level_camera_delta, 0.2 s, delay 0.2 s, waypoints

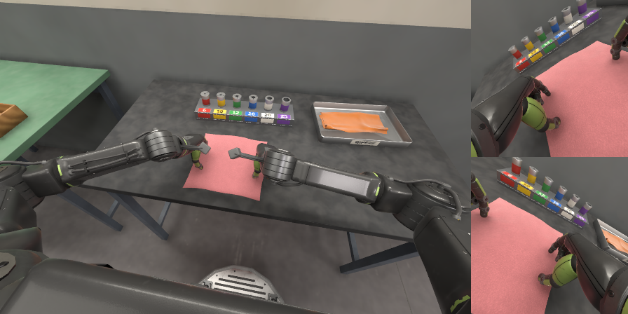R 71 524 368, -16 98 10, 20 -7 98, 34, tips 15 13 125, 15 80 125, 6 43 74, -10 40 66, -21 39 59. L -112 525 405, 18 98 3, -19 6 -98, 35, tips 14 -12 124, 15 -80 125, 7 -44 74, -10 -40 66, -22 -39 59. Base. Head 10 52. Camera 541, 0 79 61, 100 0 0

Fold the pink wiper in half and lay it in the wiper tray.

R502504506501499500499t500501499i500500500m500500500r500501499l500500500 L502504506500500500489t503498501i500500500m500500500r500500499l500500500 B500500500 E499500
